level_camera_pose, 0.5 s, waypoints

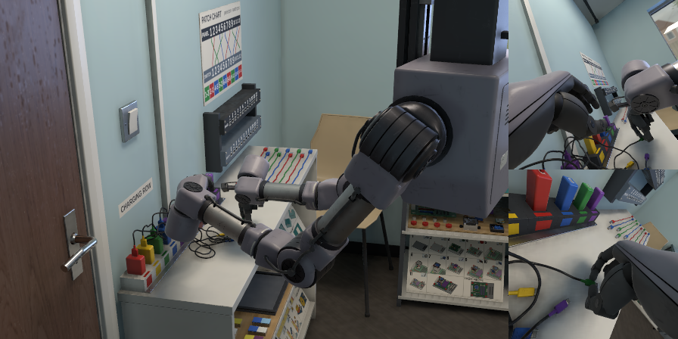R -43 764 1681, -1 100 1, -11 -1 99, 0, tips 15 34 108, 22 55 110, 5 43 65, -12 41 58, -27 39 52. L -132 609 1499, 22 56 80, 11 80 -59, 23, tips 21 -28 125, 22 -66 125, 5 -66 125, -11 -33 67, -26 -32 61. Base. Camera 785, -1 34 94, 100 3 0
R489691670499600501489499599000t500500500i500500500m500500500r500500500l500500500 L467652625522556580511580441023t500500500i500500500m500500500r500500500l500500500 B500500500

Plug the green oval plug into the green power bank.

R484682662500598479479521595000t501504499i500497498m500501499 Lm500500501l500499500
